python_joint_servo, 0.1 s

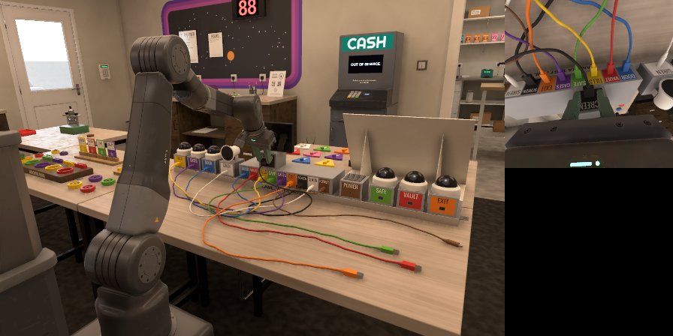R joints -11 32 73 -3 45 15, 693 54 130, 48 6 -88, 1 100 7, 30. Torso joints 299. Base. Camera -304 -561 453, 80 53 -29, 55 -84 -3
arm.servo_j([-0.200, 0.566, 1.280, -0.051, 0.792, 0.256])
arm.gripper.move(0.030)
torso.move(0.299)
base.move(0.000, 0.000, 0.000)

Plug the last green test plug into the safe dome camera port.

arm.servo_j([-0.184, 0.498, 1.311, -0.059, 0.830, 0.272])
